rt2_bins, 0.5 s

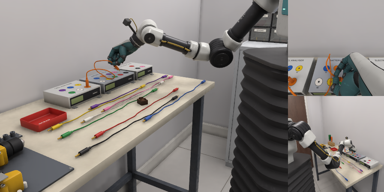R 599 -416 101, 47 34 -81, 55 -83 -3, 0, tips 17 38 107, 19 51 108, 7 45 64, -10 43 56, -22 41 51. Base. Camera 599 807 390, -11 -94 -33, -99 12 -1

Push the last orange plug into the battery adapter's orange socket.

0 96 154 101 89 186 122 254 128 128 128 128 128 128 128 128 128 128 128 128 128 128 128 128 128 128
